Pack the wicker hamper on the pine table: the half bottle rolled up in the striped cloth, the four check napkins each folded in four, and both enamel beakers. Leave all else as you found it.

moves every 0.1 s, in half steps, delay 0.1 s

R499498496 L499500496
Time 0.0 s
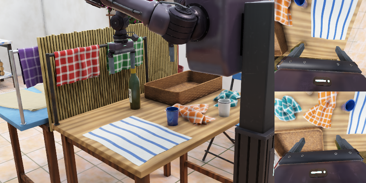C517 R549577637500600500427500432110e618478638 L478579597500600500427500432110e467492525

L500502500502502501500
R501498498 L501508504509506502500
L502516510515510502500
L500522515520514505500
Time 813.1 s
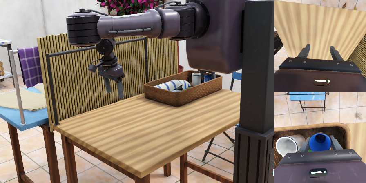C517 R604632718519597517568500427066e621526650 L471594557508598518432492573070e461518472

hold
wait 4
R499496496
R499488494
R496478493
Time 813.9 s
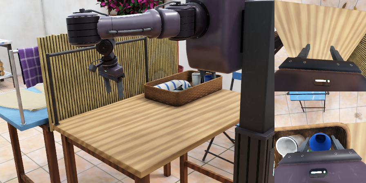C517 R604632718519597517568500427072e621526650 L471594557508598518432492573070e461518472

R496468491
R494460491
R494456491
R491454488
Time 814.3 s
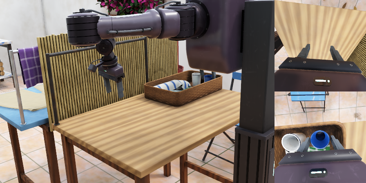C517 R603626717519597518568500427072e624522650 L471594557508598518432492573070e461518472

R491454488
R486454487500500500503
R479454481498500500500
R471454475498500500506
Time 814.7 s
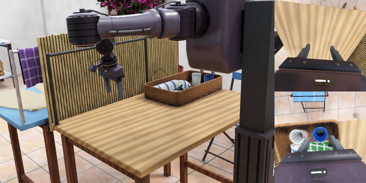C517 R600616715519597518568500427072e628517650 L471594557508598518432492573070e461518472

R460452467499498502500
R453450463499500502510
R453448461497500503500
R450452459497500503503e484478502
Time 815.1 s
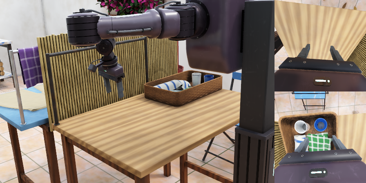C517 R592606709517597516568500427082e629513649 L471594557508598518432492573070e461518472

R451460455497500503500e487476499
R450466449497500503503e485476500
R452474442497500503500e484476500
R452482436495500505503e487478499
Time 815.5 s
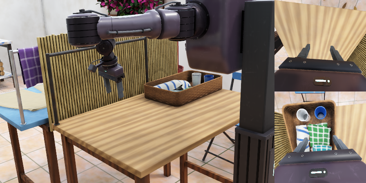C517 R581597699515598514568500427088e628508649 L471594557508598518432492573070e461518472

R454486433495500505500e487482499
R454486435495500503503e481478499
R454486433495500503500e479482499
R452486434495500505503e479484499
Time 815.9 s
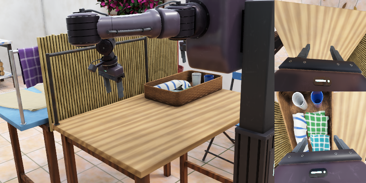C517 R570594685511599511568500427094e625503648 L471594557508598518432492573070e461517472

R452486434495500505500e477478498
R454488433495500505503e475482498
R454488433495500505500
R455490431495500505500
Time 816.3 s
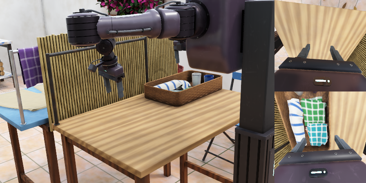C517 R559591671508599508568500427100e621499648 L471594557508598518432492573070e461517472

R459492430496500507500
R461494429496498509504
R463496427496498509500
R465498427496500509500e484498500
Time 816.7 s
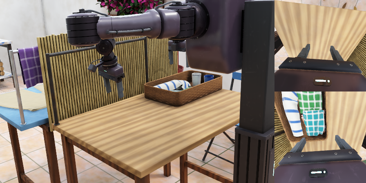C517 R550589656502600505568502427104e618499648 L471594557508598518432492573070e461518472

R466500426496500509500e481494499
R466498426496500509504
R465498427496500509500
R466500426498500509500
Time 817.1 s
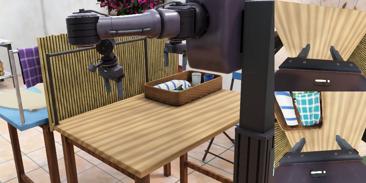C517 R542589640495600502568505427108e614498648 L471594557508598518432492573070e461518472

R466500426498498509500
R468498434496498509500
R476498448498500507500
R485498467499500504500
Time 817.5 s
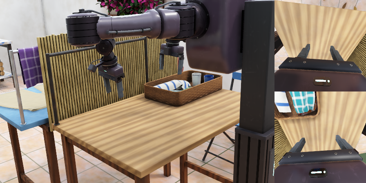C517 R534589624489599500568508427108e608499648 L471594557508598518432492573070e461518472

R494500483
hold
hold
hold
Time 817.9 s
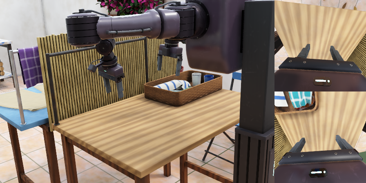C517 R532589620487599500568509427108e605499648 L471594557508598518432492573070e461518472

hold
hold
R504500499
hold
R502500500
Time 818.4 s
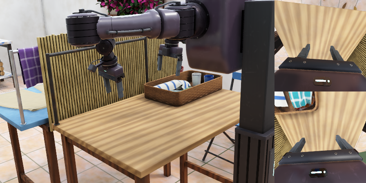C517 R532589620487599500568509427108e606500648 L471594557508598518432492573070e461518472

hold
hold
hold
hold
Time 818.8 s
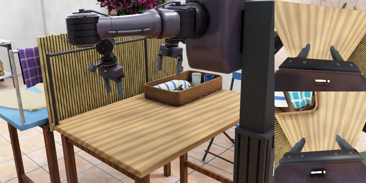C517 R532590620487599500568509427108e606500648 L471594557508598518432492573070e461518472

hold
hold
hold
hold
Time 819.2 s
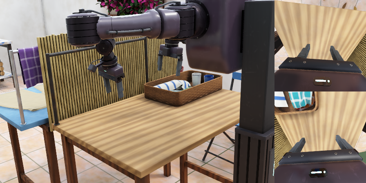C517 R532590620487599500568509427108e606500648 L471594557508598518432492573070e461518472

done
